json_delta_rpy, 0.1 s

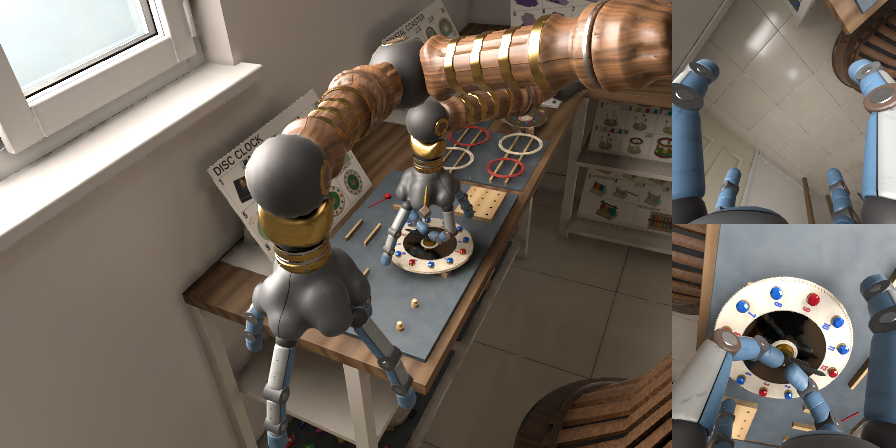R 535 -18 58, 1 0 -100, 90 -44 1, 10, tips 0 -14 162, 121 0 174, 0 15 162, -121 0 174. L 445 550 291, 0 0 -100, 0 -100 0, 195, tips 0 110 179, 110 0 179, 0 -110 179, -110 0 179. Camera 141 940 867, 45 -67 -59, -87 -48 -11

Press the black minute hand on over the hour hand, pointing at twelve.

{"right": {"position": {"x": 0.1, "y": 0.6, "z": 1.6}, "grip": 0.04, "thumb": {"thumb_x": 0.0, "thumb_y": -1.5, "thumb_z": 0.1}, "middle": {"middle_x": 0.0, "middle_y": 2.5, "middle_z": 1.1}}, "left": {"position": {"x": 0.4, "y": 0.3, "z": -0.3}}}
